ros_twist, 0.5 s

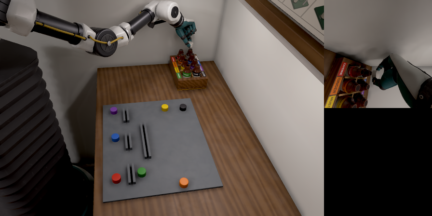R 649 -505 142, 9 -49 -87, 98 18 0, 12, tips 15 29 124, 15 66 125, 6 45 63, -10 42 56, -22 42 51. Base. Camera -417 -841 735, 68 29 -67, 42 -91 3

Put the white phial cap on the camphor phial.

twist: {linear: {x: 0.010, y: -0.003, z: 0.002}, angular: {x: 0.00, y: 0.00, z: 0.01}}
gripper: {position: 0.000}
thumb: {thumb_x: 0.000, thumb_y: 0.000, thumb_z: 0.000}
index: {index_x: 0.000, index_y: 0.000, index_z: 0.000}
middle: {middle_x: 0.000, middle_y: 0.000, middle_z: 0.000}
ring: {ring_x: 0.000, ring_y: 0.000, ring_z: 0.000}
little: {little_x: 0.000, little_y: 0.000, little_z: 0.000}
cmd_vel: {linear: {x: 0.000, y: 0.000}, angular: {z: 0.000}}
